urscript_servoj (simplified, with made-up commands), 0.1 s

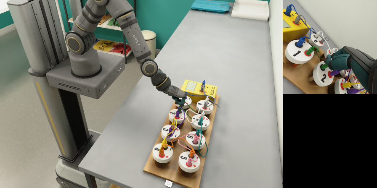R joints -1 29 -11 119 -40 -16 36, 535 -45 101, 14 0 -99, 99 0 14, 0, tips 29 55 86, 17 35 54, 4 33 55. Torso joints 581. Base. Camera 659 -735 730, -30 71 -63, 92 38 -1
servoj([-0.0090, 0.5015, -0.1935, 2.0820, -0.6965, -0.2856, 0.6255])
rq_move(255)
set_thumb([0.029, 0.055, 0.086])
set_index([0.017, 0.035, 0.054])
set_middle([0.004, 0.033, 0.055])
set_torso([0.581])
set_base([0.000, 0.000, 0.0000])

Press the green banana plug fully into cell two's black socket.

servoj([0.0312, 0.4508, -0.1494, 2.0884, -0.7567, -0.2403, 0.6685])
set_index([0.017, 0.036, 0.054])
set_middle([0.005, 0.034, 0.054])
set_base([0.000, 0.000, 0.0002])
